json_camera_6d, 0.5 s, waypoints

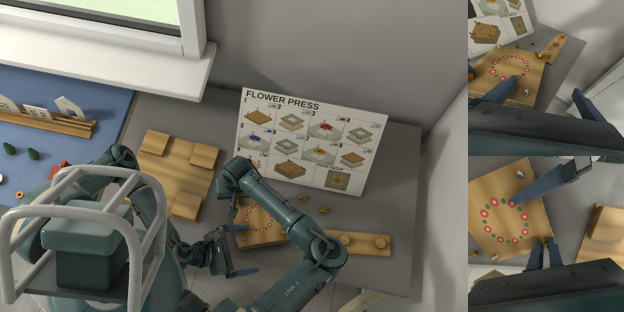R 8 127 1375, -1 43 90, -100 6 -4, 12. L 41 256 1316, 86 1 51, 22 90 -38, 110. Base. Camera 1358, 0 -43 -90
{"right": {"position": [0.008, 0.127, 1.375], "rotation": [0.074, 0.900, -0.430, -0.997, 0.064, -0.038], "gripper": 0.012}, "left": {"position": [0.041, 0.256, 1.316], "rotation": [0.458, -0.441, -0.772, 0.219, 0.897, -0.383], "gripper": 0.110}, "base": [0.000, 0.000, 0.000]}

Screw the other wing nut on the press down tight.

{"right": {"position": [0.011, 0.129, 1.375], "rotation": [-0.865, 0.450, -0.221, -0.501, -0.779, 0.376], "gripper": 0.009}, "left": {"position": [0.040, 0.261, 1.325], "rotation": [0.479, -0.472, -0.741, 0.221, 0.881, -0.418], "gripper": 0.109}, "base": [0.000, 0.000, 0.000]}
